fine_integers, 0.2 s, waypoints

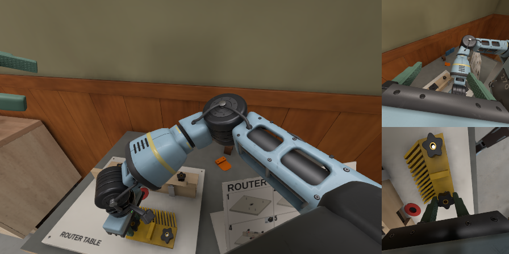R 346 75 80, 0 0 -100, -86 50 0, 36. L 401 140 526, 25 -88 -40, -96 -17 -21, 110. Base. Camera 105 -30 593, 77 -28 -57, -34 -94 0
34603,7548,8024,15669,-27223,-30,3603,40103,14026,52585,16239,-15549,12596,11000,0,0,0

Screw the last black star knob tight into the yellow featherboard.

34601,7547,7624,15577,-27312,-61,2536,40031,14006,52712,16253,-15524,12662,11000,-2,-59,-4
